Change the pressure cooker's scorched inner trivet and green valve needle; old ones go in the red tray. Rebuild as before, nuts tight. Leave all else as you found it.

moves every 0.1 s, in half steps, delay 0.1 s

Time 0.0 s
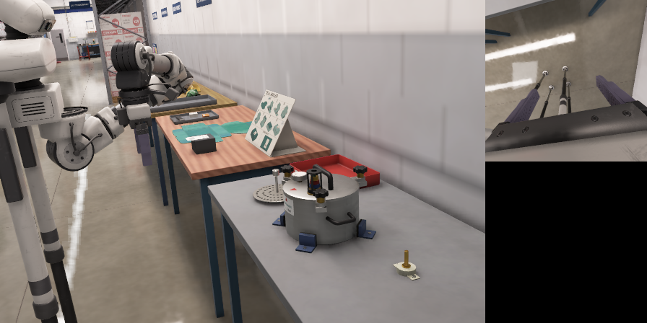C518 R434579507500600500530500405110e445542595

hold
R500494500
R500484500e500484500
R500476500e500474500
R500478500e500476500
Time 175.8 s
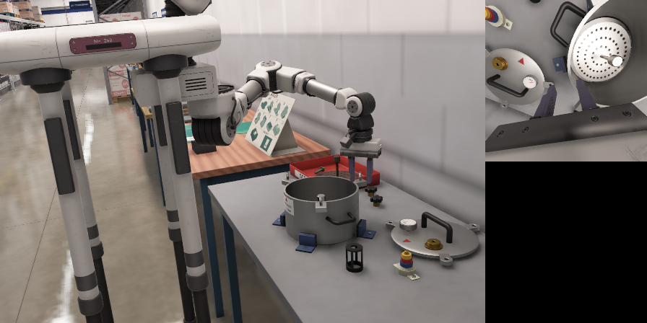C518 R579630573499600500411499545039e517553640

R594528457501458498500
R594530457501458498500
R594532459501458498500e570538441
R594534459501458498500e567538434
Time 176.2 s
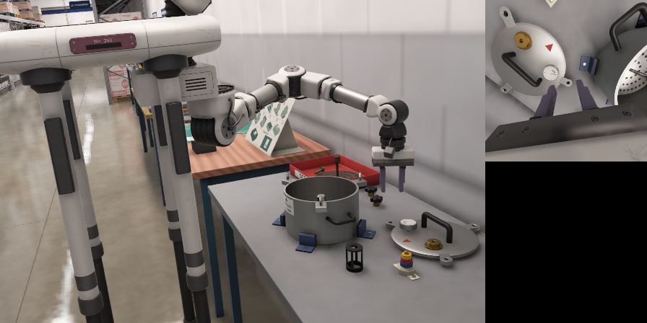C518 R600636563499600500401499514039e535557627

R591536460501458498500
R589538462501460498500
R579538465501464498500
R557534475501474498500
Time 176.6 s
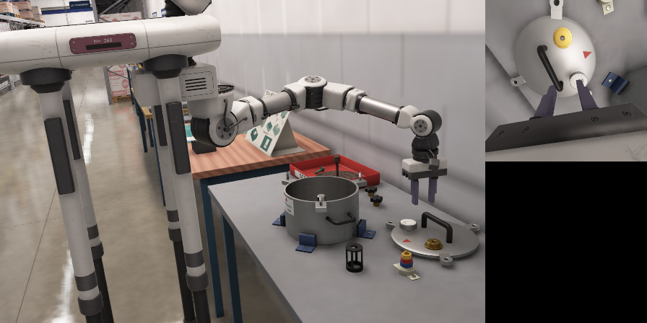C518 R619644554499600500401499484039e549565612

R535526487501484498500
R516514496
hold
hold
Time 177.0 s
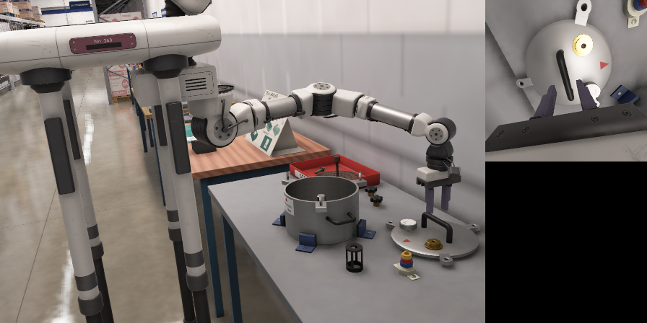C518 R626648551500600501403500474039e554570604

R500500500
R500502500
R500512500
R500524500
R500542500
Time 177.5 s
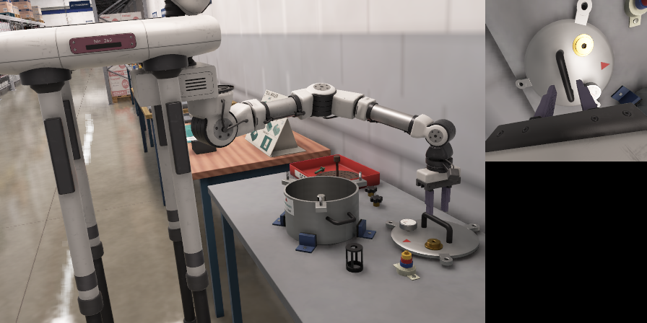C518 R626650551500600501403500474039e554570604

R500552500
R500546500
R500530500
R498514499
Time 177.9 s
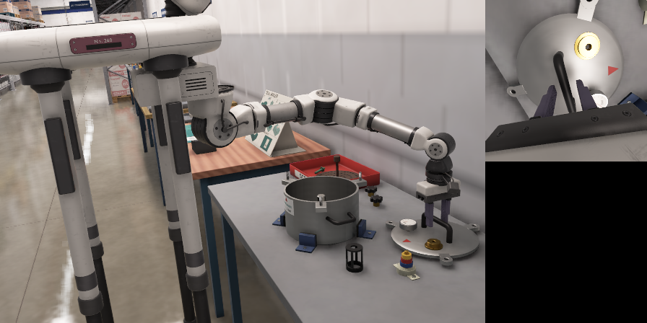C518 R626660551500600501403500474039e555576602

R500504500
hold
R500500500500498500461
hold
hold
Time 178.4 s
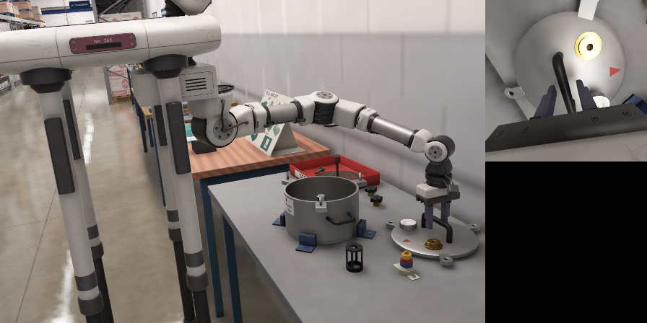C518 R626661551500600501404500474039e555576602

hold
hold
hold
hold
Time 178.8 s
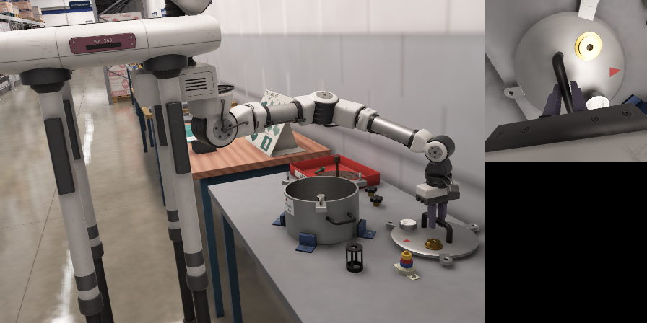C518 R626661551500600501404500473016e555576602

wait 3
R500492500
R498482499
R496470499
R496460499
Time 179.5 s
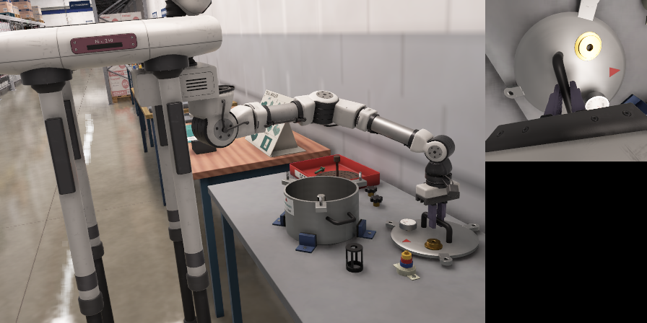C518 R625660551500600501404500473015e555576603

R496462499
R496458499
R498444499
R498428499
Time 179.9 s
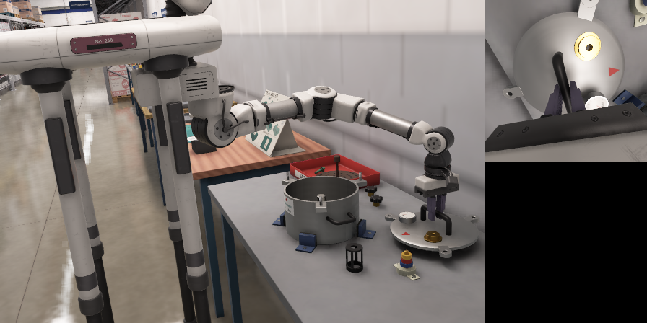C518 R625653551500600501404500473015e554572604

R493412502
R489398503
R478394510
R466400515
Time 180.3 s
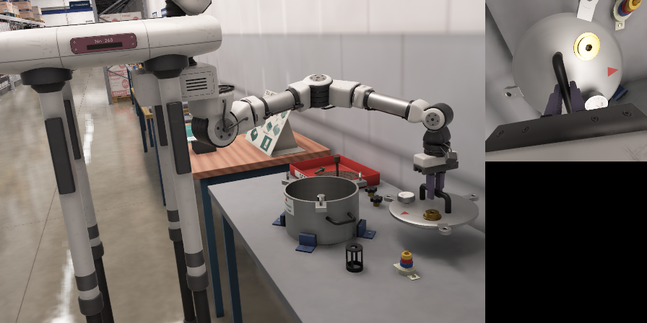C518 R622633552500600501404501473015e551560607

R451408523
R440416528
R430426533
R423438535
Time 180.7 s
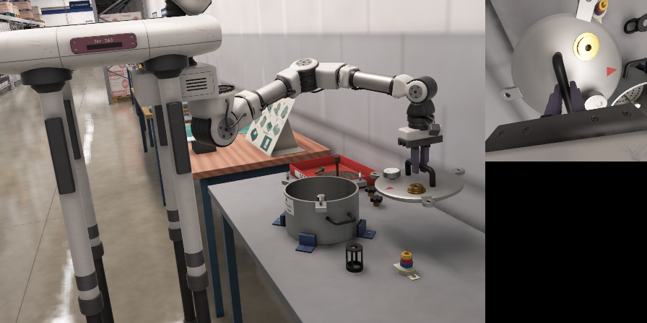C518 R610616558501600501404501473015e541549617

R418448538498500501500e437472558
R413456541e430478559
R410464542e425476555
R408472542e423476550
